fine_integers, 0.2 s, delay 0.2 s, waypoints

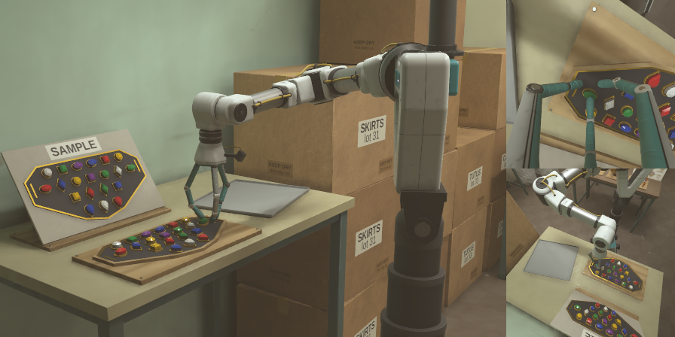R 514 -263 39, 3 0 -100, 53 85 2, 31, tips 0 -23 199, 19 11 199, -18 10 196. Base. Camera 156 1377 569, 14 -96 -23, -99 -15 0
51428,-26323,3853,8517,29980,157,3066,0,-2280,19940,1933,1101,19908,-1773,954,19644,0,0,0

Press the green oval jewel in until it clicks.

50934,-26396,4353,8581,30207,52,5645,0,-3480,19940,3033,1701,19908,-3659,2243,20177,-47,-5,-1
